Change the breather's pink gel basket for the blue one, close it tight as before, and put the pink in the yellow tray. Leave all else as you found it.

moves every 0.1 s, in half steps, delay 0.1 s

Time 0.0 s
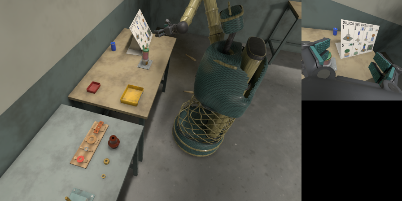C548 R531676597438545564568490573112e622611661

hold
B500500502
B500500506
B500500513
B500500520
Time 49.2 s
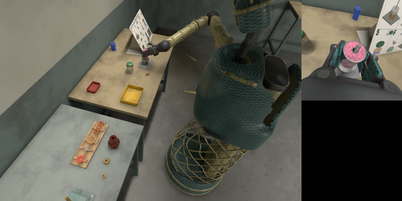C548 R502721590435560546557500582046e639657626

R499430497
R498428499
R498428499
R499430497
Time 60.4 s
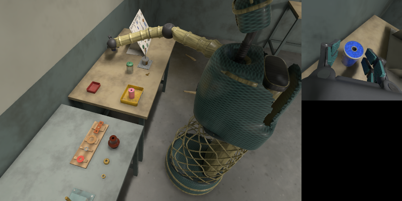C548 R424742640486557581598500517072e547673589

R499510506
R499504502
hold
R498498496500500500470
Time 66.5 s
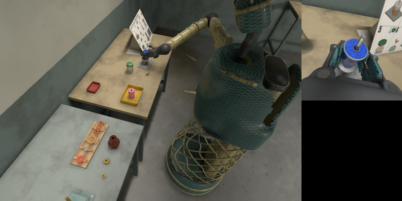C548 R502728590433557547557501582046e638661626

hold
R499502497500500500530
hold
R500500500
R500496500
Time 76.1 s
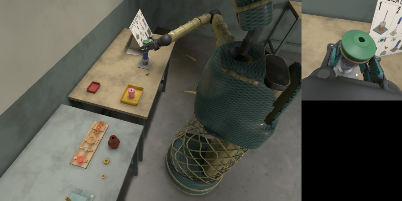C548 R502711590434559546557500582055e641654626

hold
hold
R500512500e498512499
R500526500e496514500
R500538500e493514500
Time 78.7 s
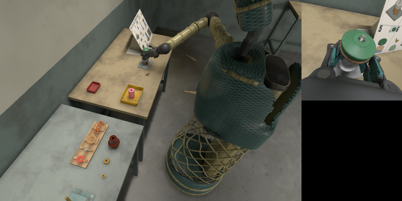C548 R502728590434559546557500582056e638660626

R498500499
R501496498
hold
R502496501
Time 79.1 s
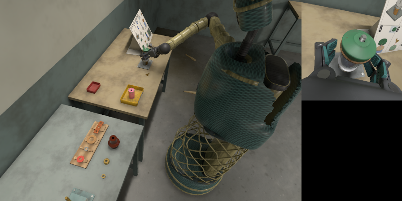C548 R502728590434559546557500582086e638660626

R500498500
hold
hold
R507494493
R518486486498498499500
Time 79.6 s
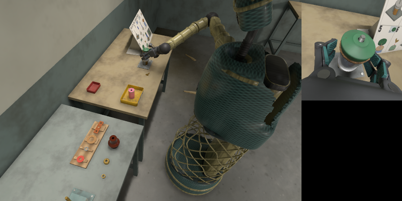C548 R502728590434559546557500582086e638660626

R535472475497496498500
R549460462498492496500
R562450447496486491500
R566450435495480485474
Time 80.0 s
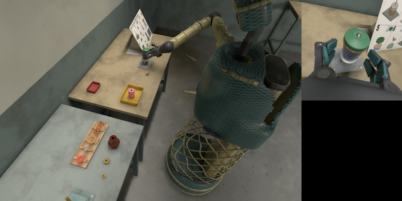C548 R511722583433561542553500585086e649659625

R544472438492468476500
R516502444491456466500
R494522454491450461500e487490501
R483530459494448461500
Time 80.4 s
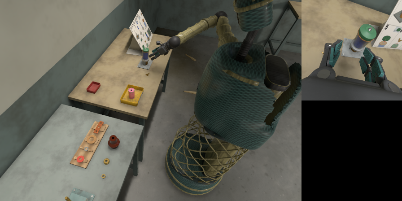C548 R519718571439576522529496596060e653656625

R479530461497448460500
R478530460499448460500
R479532458501450461500
R479532458504450460500
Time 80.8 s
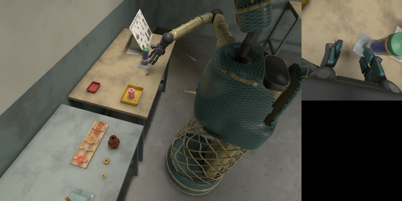C548 R514726561463593499485495599060e637650625

R479532461507450462500e386472490
R478530460509450463500e380476484
R482526465508456468500e390482481
R485522472510464473500
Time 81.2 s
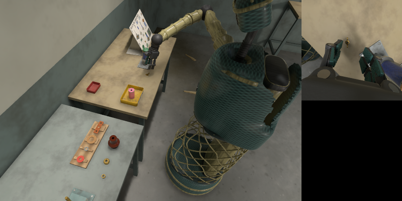C548 R511732554487599496453497588060e612644622

R491516480507476481500
R495508490505486489500
R498502496
R499500497500498500500
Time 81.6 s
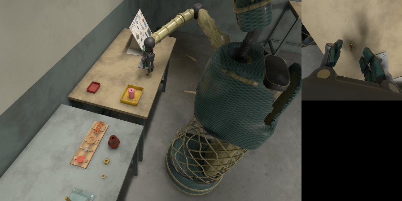C548 R509735551500600500439500579060e602643620

hold
hold
hold
R502498501
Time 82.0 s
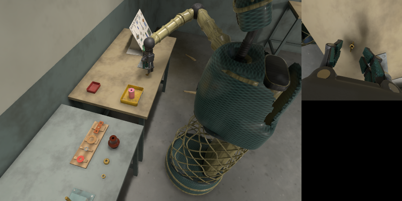C548 R509735550500600500439500579060e602643620

R502506501500500500468
R500518500
R500532500
R500542500
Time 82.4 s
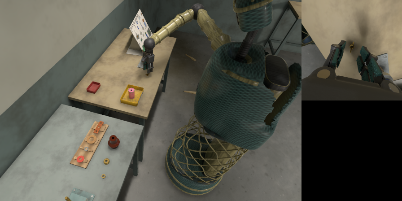C548 R509738551500600499439500579028e602644620

R500542500
R501534498
R501520498
hold
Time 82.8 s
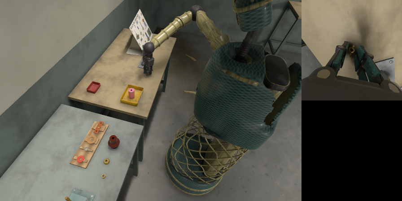C548 R509746551500600500439500579028e600647619

hold
R499498497502500501472
hold
R498500499500500500500
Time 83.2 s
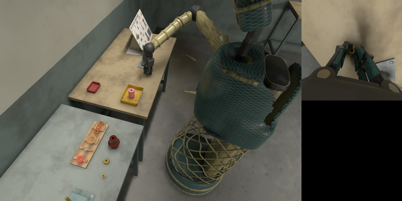C548 R509746551500600500439500579016e600647619

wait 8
R500502500
hold
hold
R500488500
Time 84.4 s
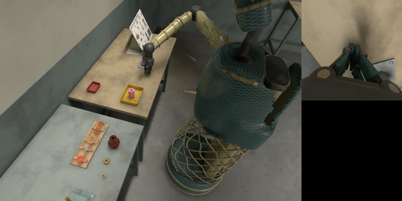C548 R509746551500600500439500579003e600647619

R500472500500498500500
R499444506500492500500e518484502
R497420517500480500500e527476503
R496406533501462498500e535472505
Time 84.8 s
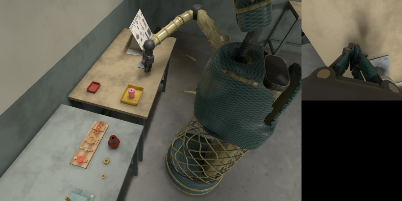C548 R509735553499600500433500574003e604643620

R493402545501446498500
R490408553500434500500
R490414557500430500500
R491424560501428498500
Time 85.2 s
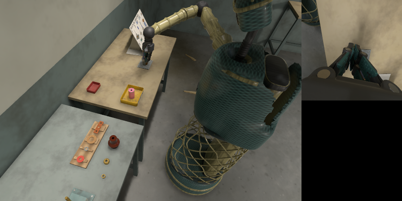C548 R507715564499600499407500537003e612638621

R491436560503428499500
R491448560502428501500e524500503
R492456559502428501500e521506504
R492466561500428500500
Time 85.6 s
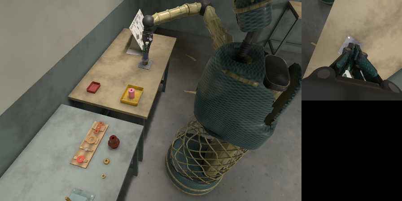C548 R505703577500600500401499484003e617637622

R492474559501430498500
R492488551503436499500
R493500541502448501500
R497512524502470501500
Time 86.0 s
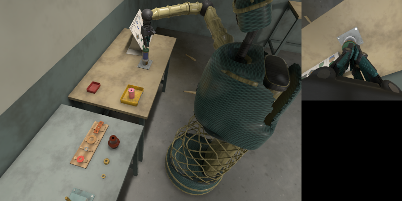C548 R503700589500600500419500441003e619638622

R499520506
R499514497
R499504497500500500500
hold
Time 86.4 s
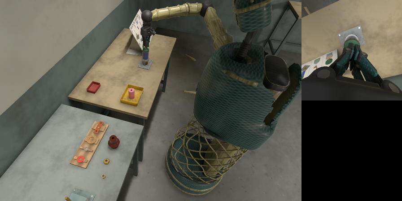C548 R503703590500600500422500438003e619639622

R501500498
R499500497
R499502497
R499504497
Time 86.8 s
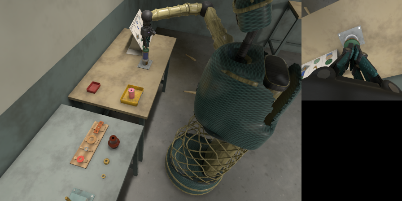C548 R503703589500600500422500438003e619639622

R499506497
R499508497500506500500
R499504497500542500500
R499504497500580500500e500500500
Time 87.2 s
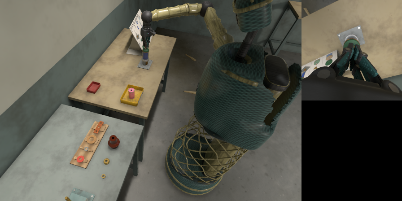C548 R503704590500600500415500448003e619639622

R499504497500598500500
R499504497500602500500
R499504497500604500500
R499504497500604500500e500498500
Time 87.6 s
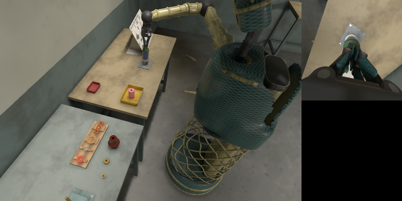C548 R503704590500600500402500519003e619637622

R499504497498604499500
R499504497498602499500
R499504497500602500500
R499504497500604500500
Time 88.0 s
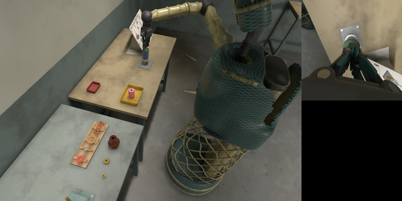C548 R503704589500600500442500582003e619636622

R499504497500604500500e500500500
R499504497499604502500
R499504497499604502500
R499504497500602500500
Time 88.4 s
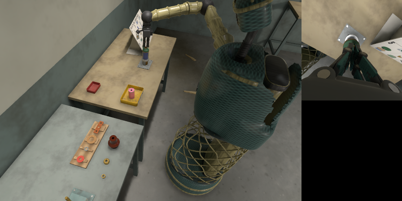C548 R503704589500600500515500599003e619635621

R499504497500602500500
R499504497499604502500
R501504498499604502500
R501504498500604500500e498498499
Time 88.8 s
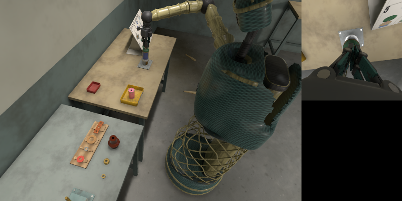C548 R503704589500600500579500561003e619632621

R499504497498604499500
R499504497498604499500
R501504498500604500500
R501504498498596499500
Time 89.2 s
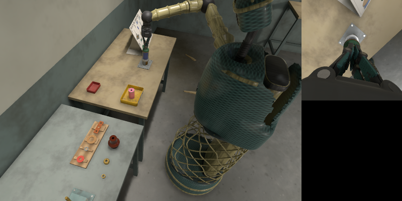C548 R503704589500600500599500489003e619630620

R501498498498560499500
R501492498
hold
R501492498500502500500
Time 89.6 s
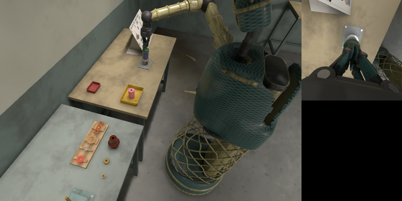C548 R503704589500600500593500464003e619629620

hold
hold
R501490498500500500510
R501488498
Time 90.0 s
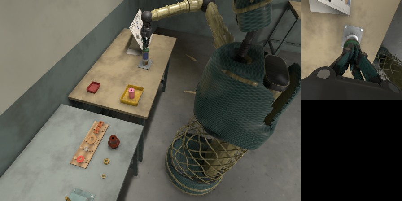C548 R503704589500600500593500463007e619629620

R501484498
R498484499
R487486501e491502499
R478492505500500500484
